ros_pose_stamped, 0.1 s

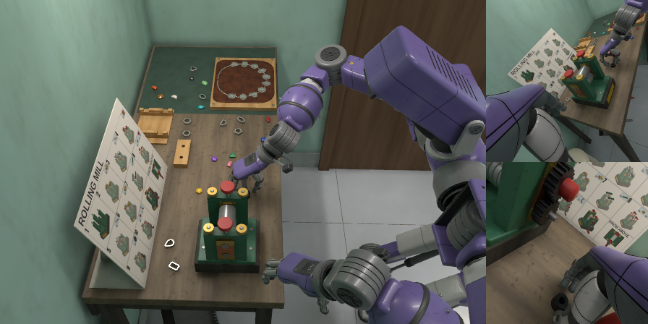R 562 -126 27, 0 1 -100, 99 15 0, 35, tips 15 22 124, 23 72 125, 7 72 125, -10 41 66. L 448 310 272, 0 0 -100, -77 64 0, 96, tips 15 12 123, 21 -106 124, 4 -106 125, -13 -107 122. Base. Camera 539 722 1095, 2 -67 -74, -100 -3 -1
right_pose: {position: {x: 0.5619, y: -0.1265, z: 0.0275}, orientation: {x: -0.652, y: -0.758, z: -0.003, w: 0.001}}
right_gripper: {position: 0.0353}
right_thumb: {thumb_x: 0.0151, thumb_y: 0.0216, thumb_z: 0.1242}
right_index: {index_x: 0.0235, index_y: 0.0718, index_z: 0.1252}
right_middle: {middle_x: 0.0066, middle_y: 0.0720, middle_z: 0.1251}
right_ring: {ring_x: -0.0102, ring_y: 0.0406, ring_z: 0.0661}
left_pose: {position: {x: 0.4480, y: 0.3100, z: 0.2725}, orientation: {x: 0.425, y: -0.905, z: 0.000, w: 0.001}}
left_gripper: {position: 0.0960}
left_thumb: {thumb_x: 0.0150, thumb_y: 0.0120, thumb_z: 0.1231}
left_index: {index_x: 0.0211, index_y: -0.1057, index_z: 0.1242}
left_middle: {middle_x: 0.0040, middle_y: -0.1062, middle_z: 0.1253}
left_ring: {ring_x: -0.0125, ring_y: -0.1069, ring_z: 0.1215}
base: {forward: 0.0000, left: 0.0000, turn_left: 0.000}

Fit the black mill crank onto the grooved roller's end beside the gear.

right_pose: {position: {x: 0.5619, y: -0.1265, z: 0.0215}, orientation: {x: -0.653, y: -0.758, z: -0.003, w: 0.001}}
right_gripper: {position: 0.0355}
right_thumb: {thumb_x: 0.0147, thumb_y: 0.0215, thumb_z: 0.1243}
right_index: {index_x: 0.0234, index_y: 0.0722, index_z: 0.1252}
right_middle: {middle_x: 0.0068, middle_y: 0.0719, middle_z: 0.1253}
right_ring: {ring_x: -0.0102, ring_y: 0.0407, ring_z: 0.0662}
left_pose: {position: {x: 0.4479, y: 0.3099, z: 0.2723}, orientation: {x: 0.425, y: -0.905, z: 0.000, w: 0.001}}
